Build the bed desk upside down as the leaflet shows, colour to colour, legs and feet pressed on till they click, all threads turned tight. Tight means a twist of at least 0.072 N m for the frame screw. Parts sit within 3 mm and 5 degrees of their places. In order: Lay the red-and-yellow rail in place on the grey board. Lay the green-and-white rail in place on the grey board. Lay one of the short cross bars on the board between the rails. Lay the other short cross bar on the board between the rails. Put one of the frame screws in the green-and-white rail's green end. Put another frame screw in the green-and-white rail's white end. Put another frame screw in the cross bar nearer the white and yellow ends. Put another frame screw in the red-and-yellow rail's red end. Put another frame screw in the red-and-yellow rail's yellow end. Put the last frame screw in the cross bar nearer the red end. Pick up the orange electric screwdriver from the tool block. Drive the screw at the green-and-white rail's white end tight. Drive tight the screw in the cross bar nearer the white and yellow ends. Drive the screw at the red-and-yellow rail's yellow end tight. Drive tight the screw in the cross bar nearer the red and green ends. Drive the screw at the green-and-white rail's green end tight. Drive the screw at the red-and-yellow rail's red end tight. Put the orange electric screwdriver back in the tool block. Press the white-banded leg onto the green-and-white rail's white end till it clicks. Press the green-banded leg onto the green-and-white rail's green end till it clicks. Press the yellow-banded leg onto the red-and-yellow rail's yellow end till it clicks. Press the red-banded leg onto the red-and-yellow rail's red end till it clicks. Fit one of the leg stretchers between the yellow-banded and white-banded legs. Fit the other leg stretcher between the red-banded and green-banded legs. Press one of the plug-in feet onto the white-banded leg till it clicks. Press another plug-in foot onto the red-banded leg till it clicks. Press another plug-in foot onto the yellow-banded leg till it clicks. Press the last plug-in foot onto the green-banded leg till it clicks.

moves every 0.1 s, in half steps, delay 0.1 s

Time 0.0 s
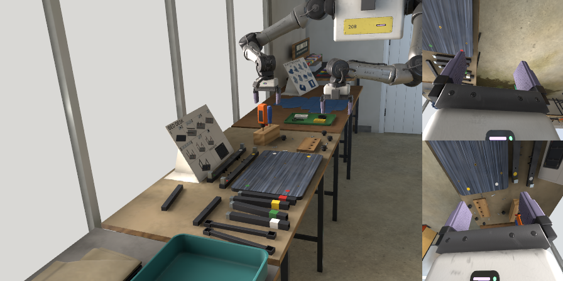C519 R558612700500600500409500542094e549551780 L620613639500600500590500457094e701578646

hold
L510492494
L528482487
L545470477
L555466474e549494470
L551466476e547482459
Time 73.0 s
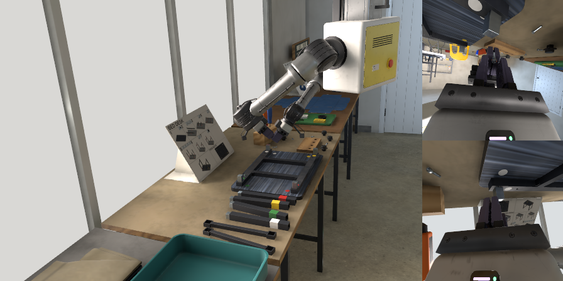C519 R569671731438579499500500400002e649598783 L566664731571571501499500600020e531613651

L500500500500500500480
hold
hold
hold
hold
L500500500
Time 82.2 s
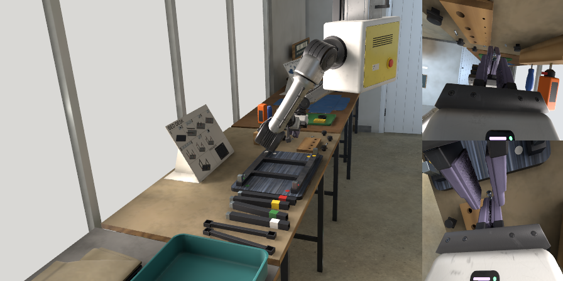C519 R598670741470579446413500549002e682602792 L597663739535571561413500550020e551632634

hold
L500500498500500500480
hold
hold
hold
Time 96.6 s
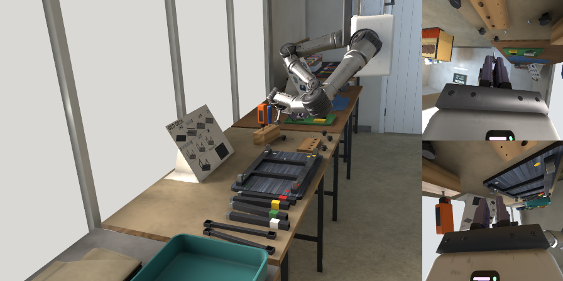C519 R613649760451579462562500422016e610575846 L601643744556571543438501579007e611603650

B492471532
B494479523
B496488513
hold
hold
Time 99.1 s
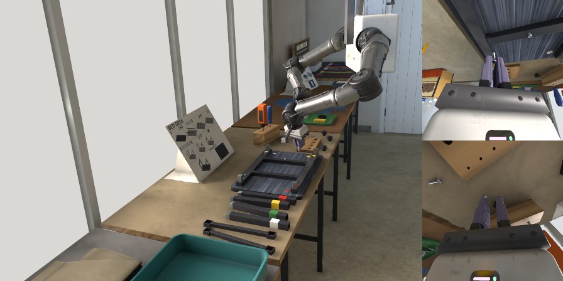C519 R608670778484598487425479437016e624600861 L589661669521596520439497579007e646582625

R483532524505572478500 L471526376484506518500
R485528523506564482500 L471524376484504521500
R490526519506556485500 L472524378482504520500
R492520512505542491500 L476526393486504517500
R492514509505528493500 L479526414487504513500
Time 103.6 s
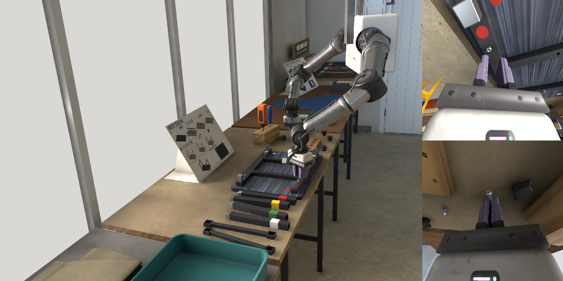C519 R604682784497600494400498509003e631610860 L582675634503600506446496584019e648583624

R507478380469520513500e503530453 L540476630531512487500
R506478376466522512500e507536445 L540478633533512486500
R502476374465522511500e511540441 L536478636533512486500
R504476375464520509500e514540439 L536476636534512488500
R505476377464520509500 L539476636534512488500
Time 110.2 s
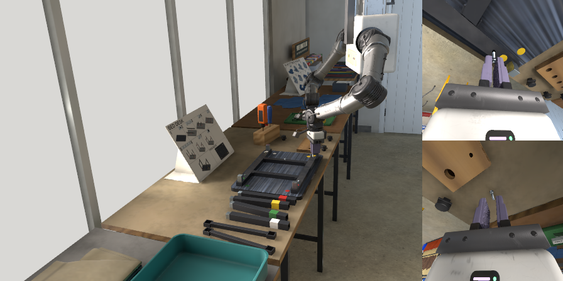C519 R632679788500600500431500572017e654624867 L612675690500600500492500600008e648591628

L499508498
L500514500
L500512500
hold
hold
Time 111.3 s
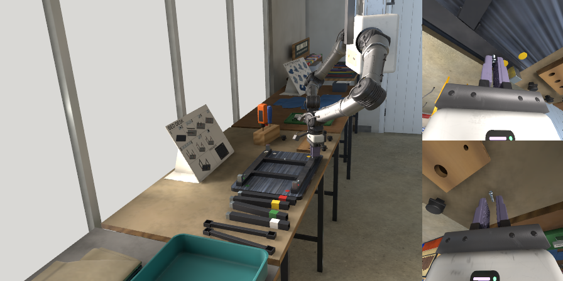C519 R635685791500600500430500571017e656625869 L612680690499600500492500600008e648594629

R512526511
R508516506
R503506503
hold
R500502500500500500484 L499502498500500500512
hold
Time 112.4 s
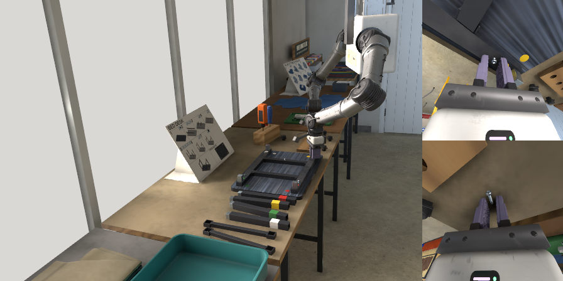C519 R637690793500600500430500571011e658625869 L612681690499600500492500600020e648594629

hold
hold
hold
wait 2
R493472488497498503500 L498474507505498496500
R485446469491494505500 L494448515514496491500
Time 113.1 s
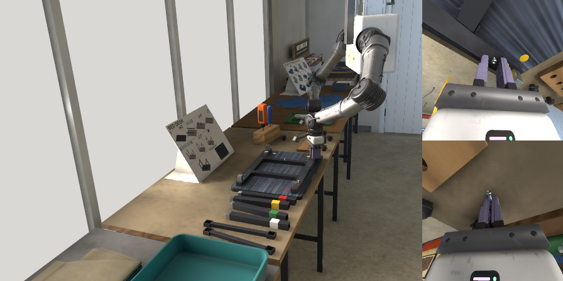C519 R637690793500600500430500571003e658625869 L612681690500600500492500600020e648593629

R465440433480490511500 L483438532532490482500
R451454400474486516500 L478442552547484472500
R445466382471482519500e456508437 L476448569555482466500
R444474378471480519500 L480454576556482464500
R442480379472482520500 L484464572550484467500
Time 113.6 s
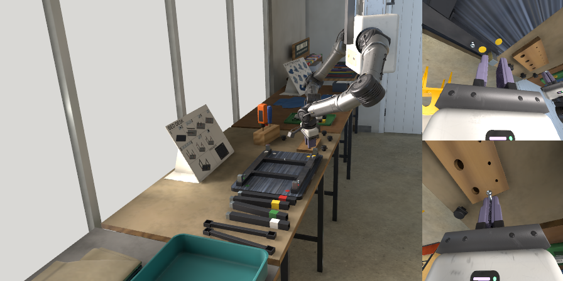C519 R626677771490597480422504562003e648626858 L607666702518592535478469593020e645590629

R445482377472484520500 L490472560541488471500
R448484374472484520500 L495480541529492479500
R448484377474484522500 L494484528520494486500
R453484389475488520500e475500425 L497490518512496490500
R458486405478490518500 L497494513508498494500
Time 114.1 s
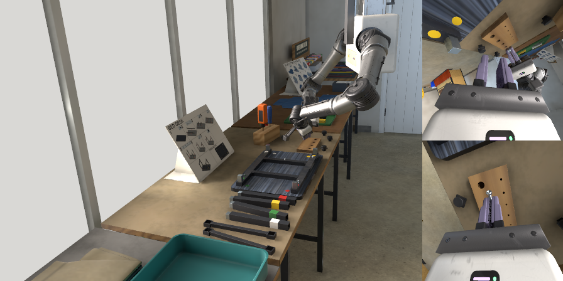C519 R613673739478587456413503549003e642628837 L605660714531573561462450578020e643595632

R470490429485494513500
R481494451489496509500
R489496470492498506500
R492498484494498505500
R496498493
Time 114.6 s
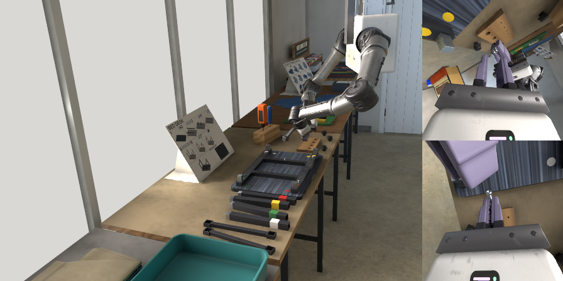C519 R607671725472579446411500545003e640628829 L605659716532571563461449577020e643595632

hold
hold
hold
hold
L505510512
L509522521
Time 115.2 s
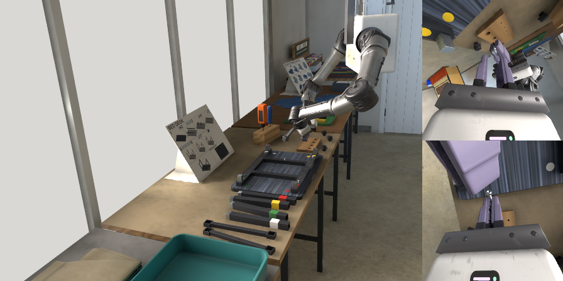C519 R606671724472578445410499544003e640628828 L605660716532571563461449577020e643596633

L512526524
L511522520
R499500498 L506514511
hold
hold
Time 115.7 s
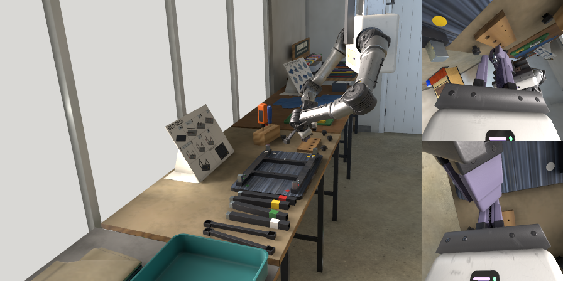C519 R606671724472579445410499544003e640628828 L607665720532571563461449577020e642599635

L500498500501500502480
hold
L500500500
hold
hold
hold
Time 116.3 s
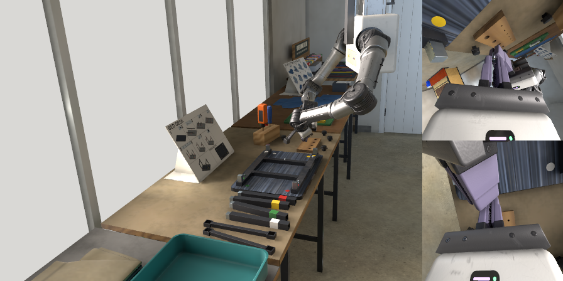C519 R606671724472579445410499544003e640628828 L607664720531571564461449576008e643599635

hold
hold
R500500500500500500514
hold
hold
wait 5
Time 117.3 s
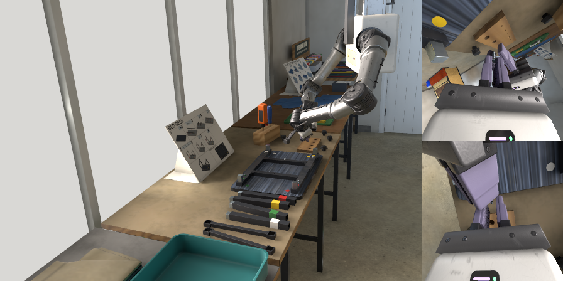C519 R606671724472579445410499544017e640628828 L607665720531571563461449576008e643599635

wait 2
R509500521 L485490479496498501500
R522498539 L469484453488496502500
R535494552 L449492425478494505500e493464482
R541488547 L436506410471492506500e489466486
R539488538 L427512399466490510500e487470490
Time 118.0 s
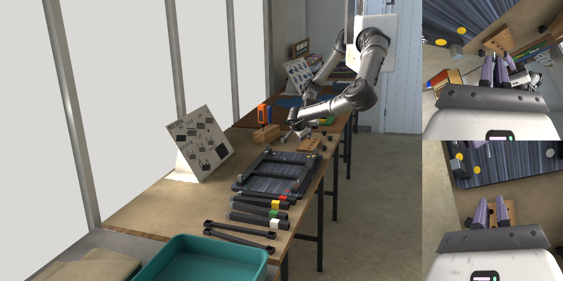C519 R613669733472579445410499544017e644630838 L598663707527579555459458581008e641593632

R529490526 L425514396465488511500
R516496513 L425514396465488511500
L425514396465488511500
L425512393463488512500
L424512394463486512500
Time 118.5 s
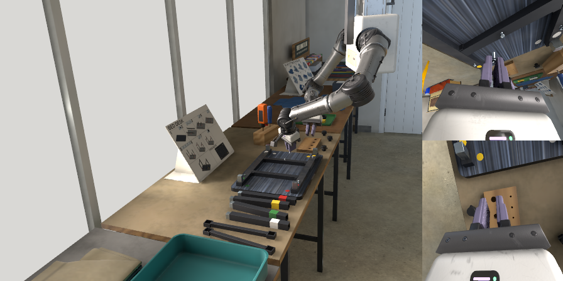C519 R617668736472579445410499544017e646630842 L578667680514595529453480586008e638589632

L425512396465486514500
L427512399466486515500
L438514411470488514500e476496515
L451518431476492512500
L469522459485496507500
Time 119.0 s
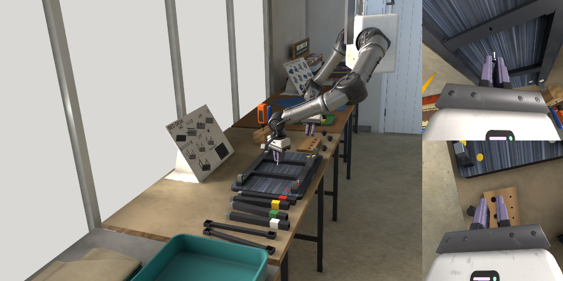C519 R616668736472579445410499544017e646630842 L562670656502600504445498583008e632588635

L485528479493498504500
L494526492
L499520498498500501500
hold
L500504500
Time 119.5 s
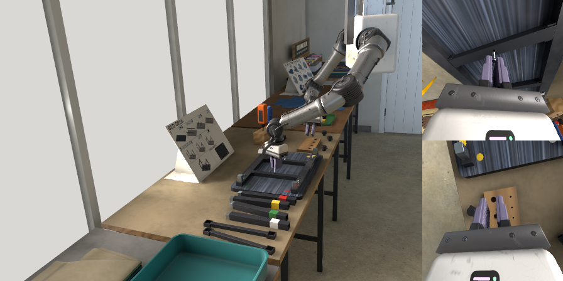C519 R616668736472579445410499544017e646630842 L560675653500600500444500583008e631591638

hold
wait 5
L501504502
L501510502
L501516502
L498512501
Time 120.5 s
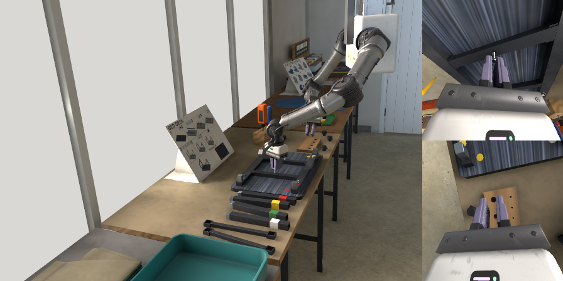C519 R616668736472579445410499544017e646630842 L560676653500600500444500583008e630592639

hold
hold
hold
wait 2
L500506500
L500514500
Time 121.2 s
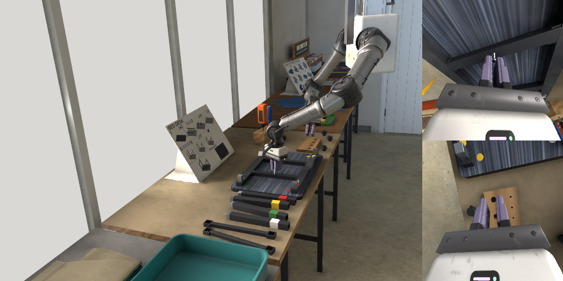C519 R616668736472579445410499544017e646630842 L559678653500600500444500583008e630593639

L500518500
L501516502500500500512
L500510500
hold
hold
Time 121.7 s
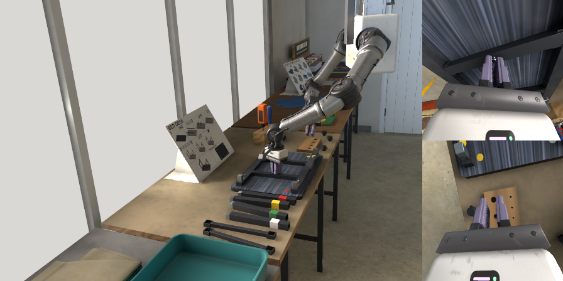C519 R617668736472579445410499544017e646630842 L560681653500600500444500583008e630594641

hold
hold
hold
hold
hold
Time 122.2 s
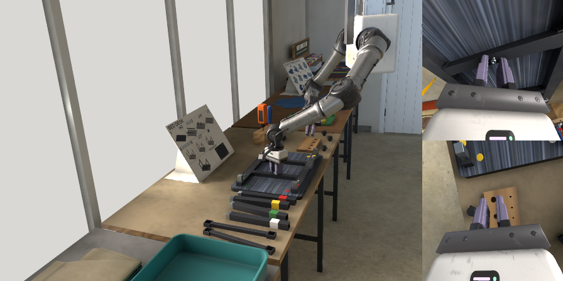C519 R616668736472579445410499544017e646630842 L560681653500600500444500583020e630594641

hold
L500474513500504500540
L500448531500510500540
L498438564500518500537
L498444595500528500500
L498450618500534500500
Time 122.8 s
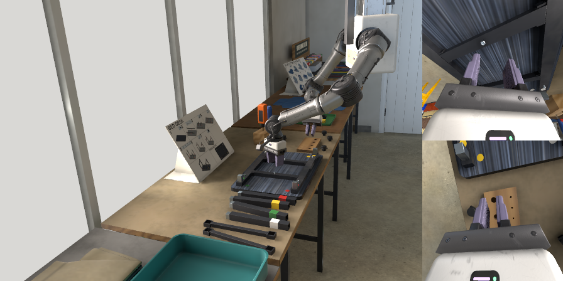C519 R616668736472579445410499544017e646630842 L559670665500600500454500589056e629590639

L498450621500534500500
L498450618500532500500e465492526
L498448618502534499500
L500448619502534499500
L501450621502532499500
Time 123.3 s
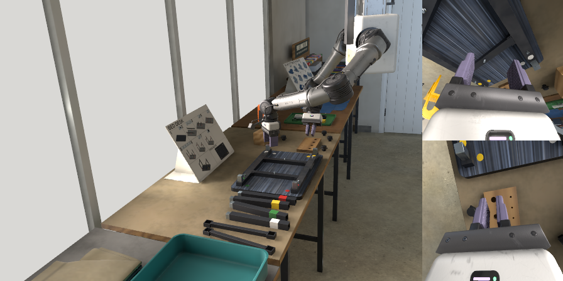C519 R616668736472579445410499544017e646630842 L559657696500600500483500599066e620589646

L503450620500532500500
L501448618500532500500
L500446617500532500500
L501446618502532499500
L503448620502532499500
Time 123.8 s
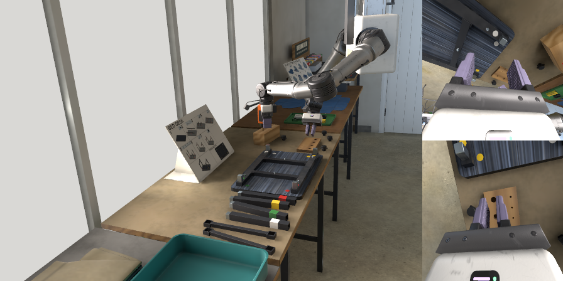C519 R616668736472579445410499544017e646630842 L559643726500600500512500599066e608588661

L503450620500532500500
L503450620501532502500e455482587
L503452620501532502500e457476590
L505460620500530500500
L507468621500530500500
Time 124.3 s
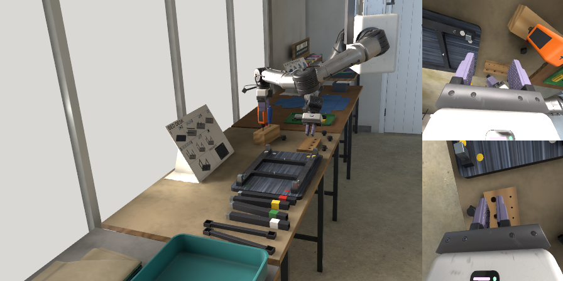C519 R616668736472579445410499544017e646630842 L560631757500600501539499592066e597584684

L507480613500528500500
L506490596500524500500
L505498569500518500500
L504500546501512502500
L502502527501508502500
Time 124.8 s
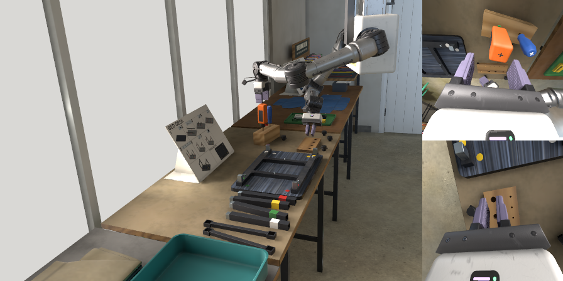C519 R616668737472579445410499544017e646630842 L561628779500600501556500583066e594582704

L501500520
L500500510500502500500
hold
hold
hold
hold
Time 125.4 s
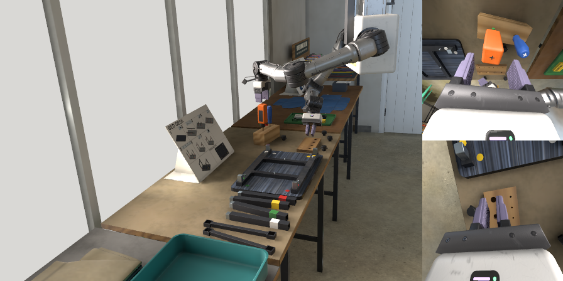C519 R616668736472579445410499544017e646630842 L561628782500600501558500581066e593582706

L499528498
L499554498
L502570499499502498500
L500564500
L500558500
